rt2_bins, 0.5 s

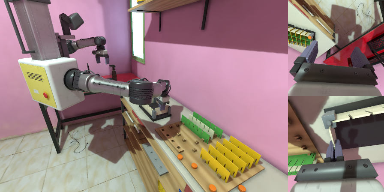R 352 -593 81, 1 1 -100, 58 81 1, 2. L 449 12 336, 0 0 -100, 0 100 0, 94. Base. Camera -442 -883 557, 80 44 -41, 48 -88 -1

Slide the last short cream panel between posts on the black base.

0 128 128 119 128 128 128 255 128 128 128 128 128 128 0 128 128 128
